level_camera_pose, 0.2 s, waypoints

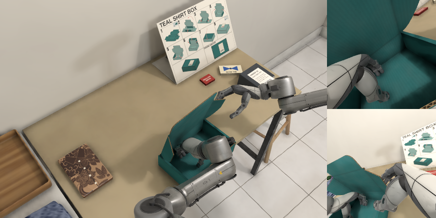R 247 993 829, -65 50 -57, -69 -9 71, 58, tips 13 14 134, 25 89 136, 7 88 135, -11 87 131. L 121 1129 693, 0 100 0, 70 0 -72, 56, tips 13 -15 134, 25 -87 136, 7 -87 135, -11 -87 132. Base. Camera 1148, 1 77 64, 100 -1 0
R562748457435550443431491571058t500500500i500500500m500500500r500500500 L530782423500600500570500428056t500500500i500500500m500500500r500500500 B500500500

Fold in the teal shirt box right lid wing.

R564750452435550443430491571055t500501500i500497499m500498500 L530786423500600500570500428042t501492499i501500500m500495502
